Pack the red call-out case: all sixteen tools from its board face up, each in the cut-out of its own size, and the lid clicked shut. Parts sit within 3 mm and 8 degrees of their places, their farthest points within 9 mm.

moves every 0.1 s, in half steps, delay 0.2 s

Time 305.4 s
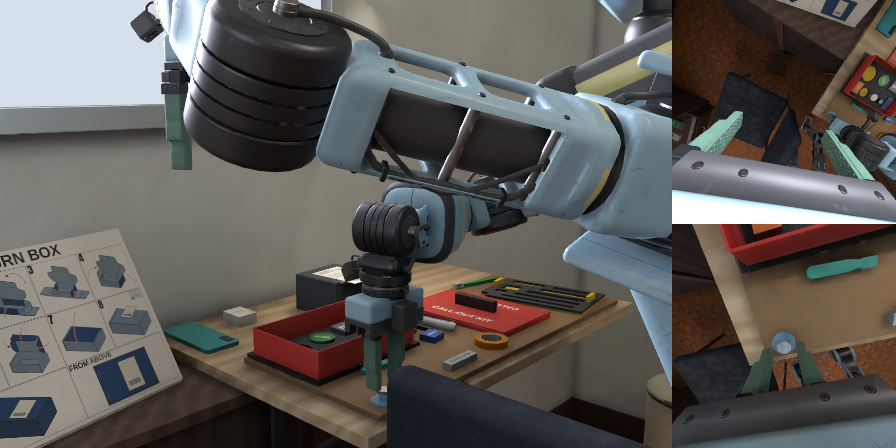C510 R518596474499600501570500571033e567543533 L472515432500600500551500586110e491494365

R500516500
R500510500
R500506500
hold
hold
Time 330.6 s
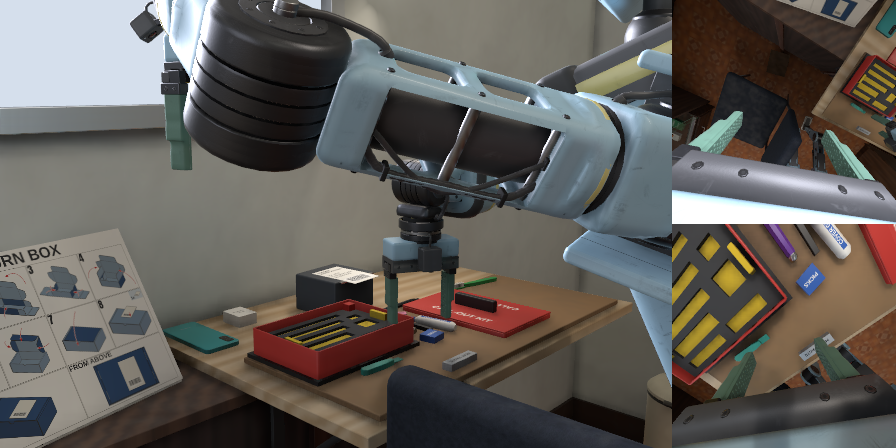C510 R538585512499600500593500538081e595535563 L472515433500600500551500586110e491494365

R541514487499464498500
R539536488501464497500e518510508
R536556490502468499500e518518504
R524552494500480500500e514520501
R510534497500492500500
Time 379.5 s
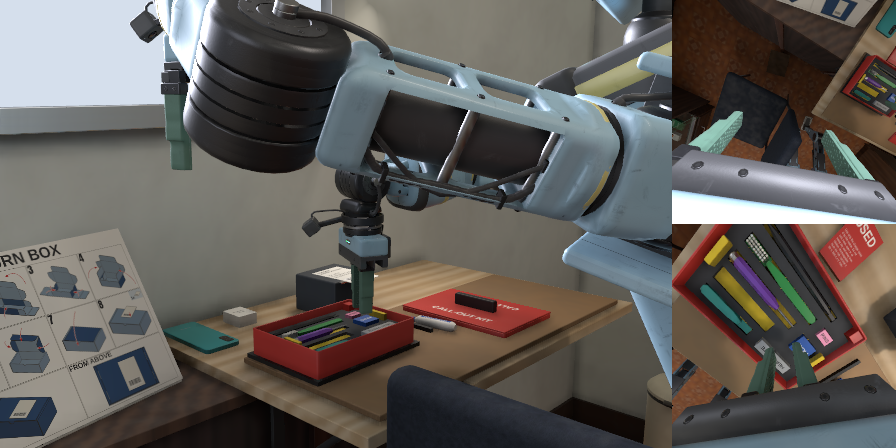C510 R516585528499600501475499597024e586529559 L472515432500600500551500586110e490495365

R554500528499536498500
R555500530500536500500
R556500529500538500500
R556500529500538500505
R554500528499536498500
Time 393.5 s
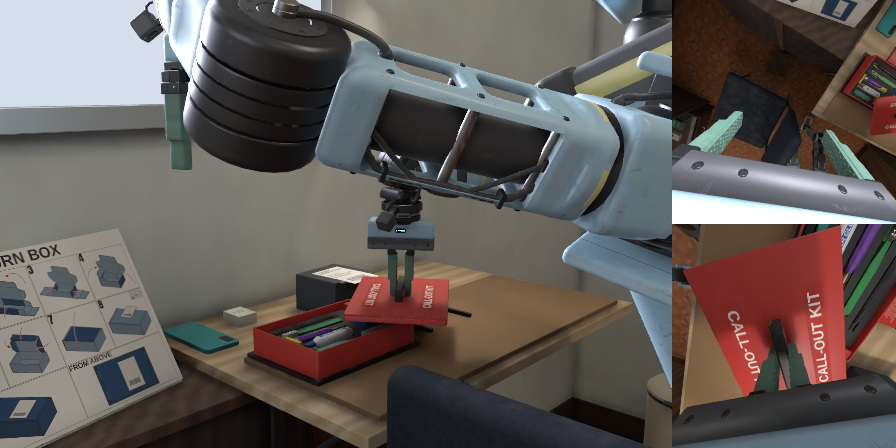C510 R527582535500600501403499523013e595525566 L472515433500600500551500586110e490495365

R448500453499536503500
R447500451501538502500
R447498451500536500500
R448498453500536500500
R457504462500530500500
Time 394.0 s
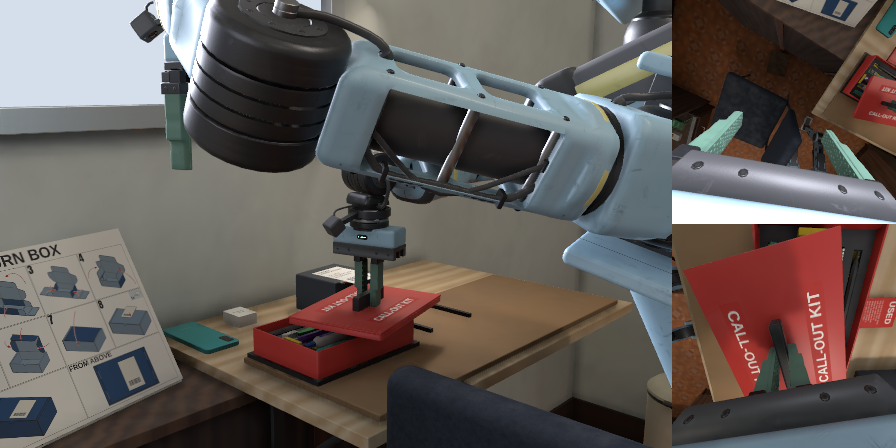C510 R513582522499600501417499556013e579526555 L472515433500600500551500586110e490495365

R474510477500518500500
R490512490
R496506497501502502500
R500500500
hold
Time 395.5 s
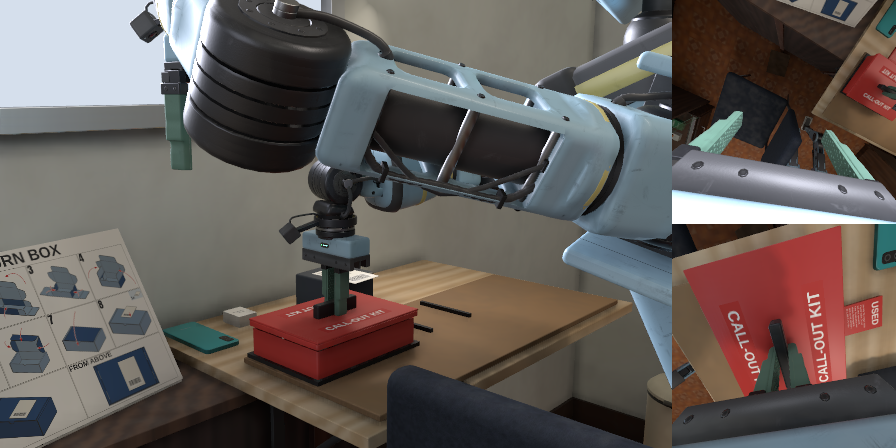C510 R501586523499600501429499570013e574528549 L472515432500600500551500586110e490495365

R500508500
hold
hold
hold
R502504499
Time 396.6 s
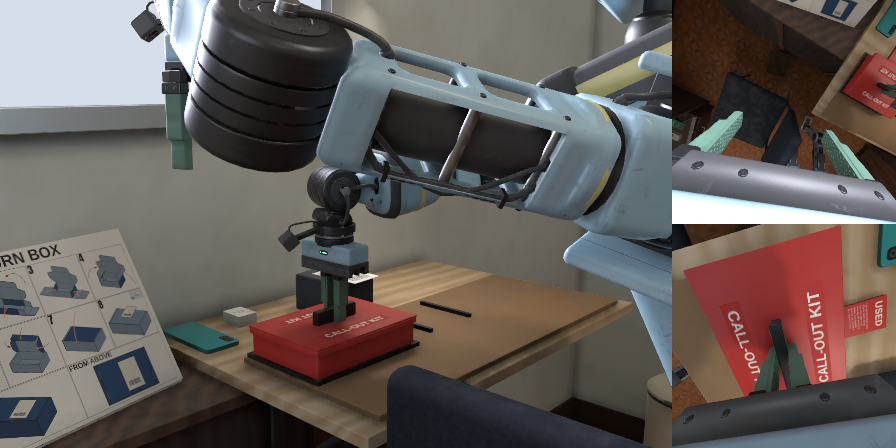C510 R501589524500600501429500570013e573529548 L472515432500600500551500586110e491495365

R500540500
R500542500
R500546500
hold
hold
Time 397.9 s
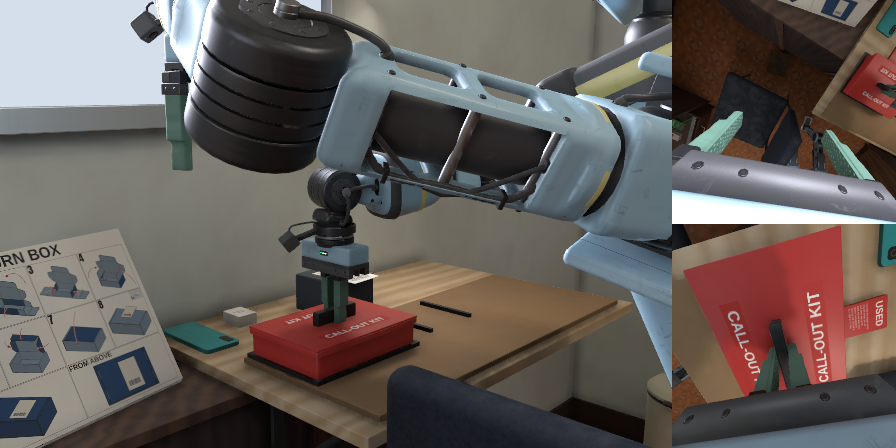C510 R501589524500600501429499570013e574529548 L472515432500600500551500586110e490495365

hold
R500496500500500500521
hold
hold
hold
R500498500
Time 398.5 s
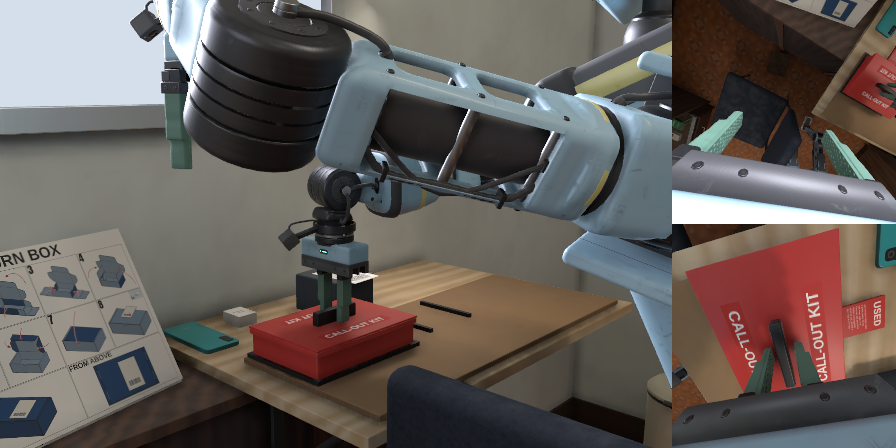C510 R501588524499600501429499571034e574529548 L472515432500600500551500586110e491495365

R500488500
R502468499
R505446497
R514426488
R528418476
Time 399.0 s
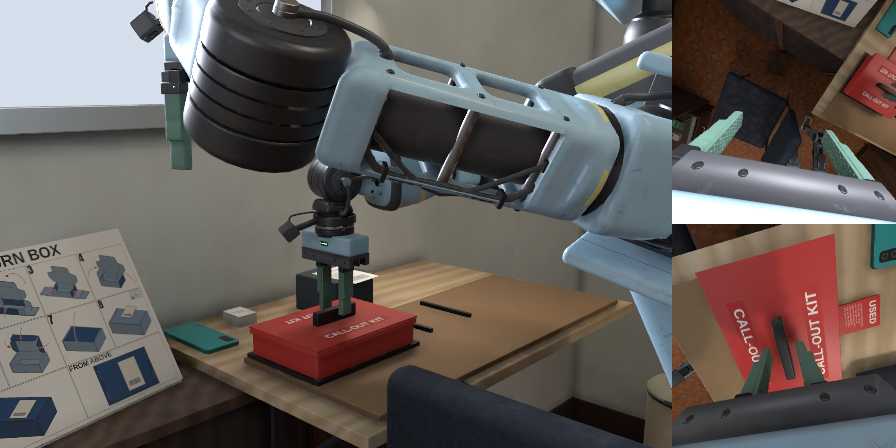C510 R502581523500600501429499570034e574526549 L472515432500600500551500586110e491495365

R538420469
R545428462
R545444465
R534460470
R522478482
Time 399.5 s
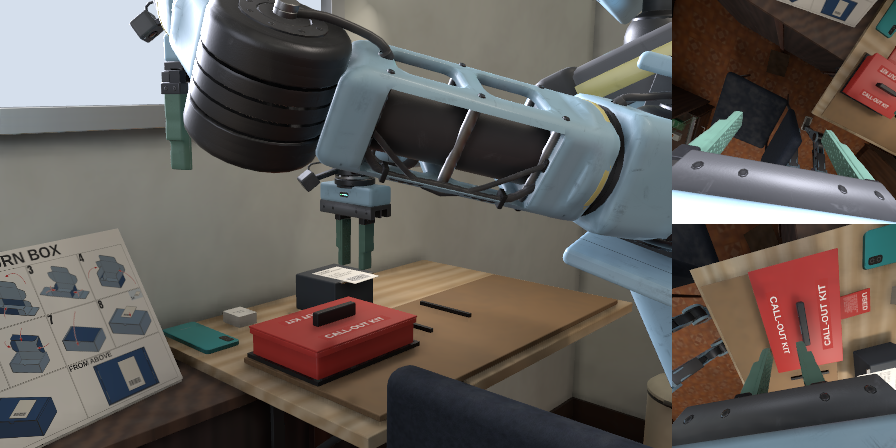C510 R512561515499600501429499570034e577517554 L472515432500600500551500586110e490495365

R510490493
hold
hold
hold
hold
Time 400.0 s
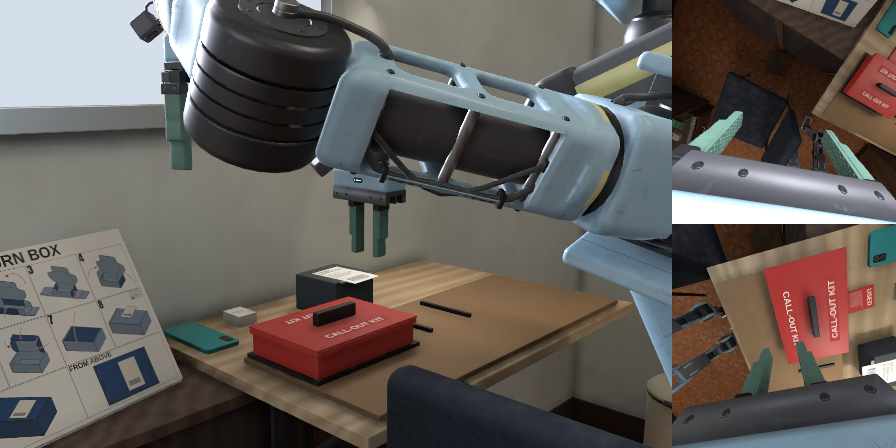C510 R515558513500600501429499571034e578516554 L472515432500600500551500586110e490495365

hold
hold
hold
hold
hold
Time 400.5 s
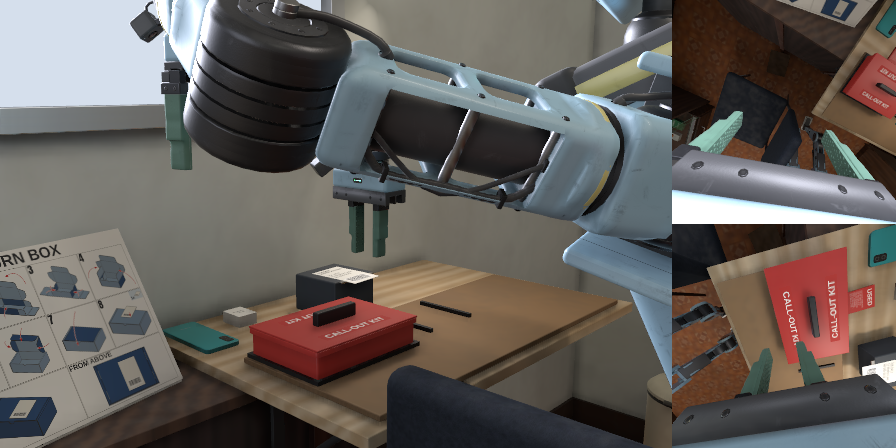C510 R515558513500600501429499571034e578516554 L472515432500600500551500586110e491495365

done
